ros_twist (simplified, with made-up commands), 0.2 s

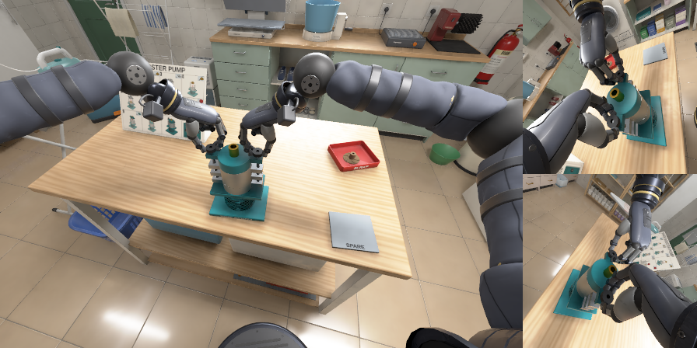R 525 -43 239, 0 0 -100, 46 89 0, 19, tips 15 29 124, 24 62 126, 7 64 125, -10 41 58, -21 40 53. L 557 79 238, 0 0 -100, -31 95 0, 19, tips 15 -30 124, 24 -64 126, 6 -62 125, -10 -41 58, -21 -40 53. Base. Head -6 48. Camera 130 -9 586, 67 -7 -74, -11 -99 0

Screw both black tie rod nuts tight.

right_twist: {linear: {x: 0.001, y: 0.001, z: 0.003}, angular: {x: 0.00, y: 0.00, z: -1.64}}
right_gripper: {position: 0.004}
right_thumb: {thumb_x: 0.003, thumb_y: 0.025, thumb_z: -0.011}
right_index: {index_x: -0.003, index_y: -0.012, index_z: -0.007}
right_middle: {middle_x: -0.001, middle_y: -0.010, middle_z: -0.005}
right_ring: {ring_x: 0.000, ring_y: 0.004, ring_z: -0.005}
right_little: {little_x: -0.001, little_y: 0.003, little_z: -0.006}
left_twist: {linear: {x: 0.001, y: -0.001, z: 0.002}, angular: {x: 0.00, y: -0.02, z: -1.63}}
left_gripper: {position: 0.004}
left_thumb: {thumb_x: 0.001, thumb_y: -0.005, thumb_z: -0.002}
left_index: {index_x: 0.000, index_y: 0.000, index_z: 0.000}
left_middle: {middle_x: 0.000, middle_y: 0.000, middle_z: 0.000}
left_ring: {ring_x: -0.002, ring_y: -0.004, ring_z: -0.007}
left_little: {little_x: -0.001, little_y: -0.002, little_z: -0.005}
cmd_vel: {linear: {x: 0.000, y: 0.000}, angular: {z: 0.00}}
head: {pan: 0.00, tilt: 0.00}
